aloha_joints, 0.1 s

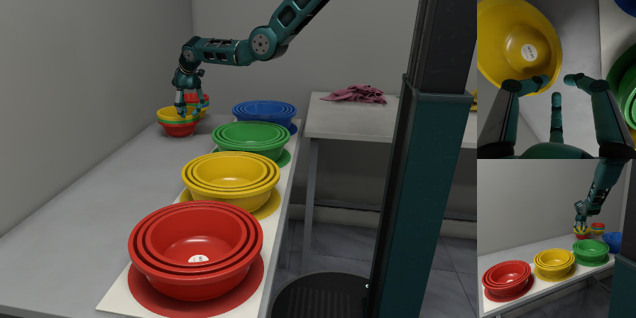R joints 20 36 54 -23 -50 -146, 607 -228 105, 6 -6 -100, -70 70 -9, 30, tips 0 -23 153, 20 11 152, -20 12 152. Torso joints 751. Base. Camera 119 992 495, 22 -89 -40, -97 -24 -1
[0.341, 0.630, 0.935, -0.407, -0.872, -2.545, 0.20, 0.000, -0.023, 0.153, 0.020, 0.011, 0.152, -0.020, 0.012, 0.152, 0.751, 0.000, 0.000, 0.000]

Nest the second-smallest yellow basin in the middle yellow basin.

[0.342, 0.638, 0.865, -0.429, -0.814, -2.511, 0.14, 0.000, -0.018, 0.153, 0.016, 0.009, 0.152, -0.016, 0.010, 0.152, 0.751, 0.000, 0.000, 0.000]
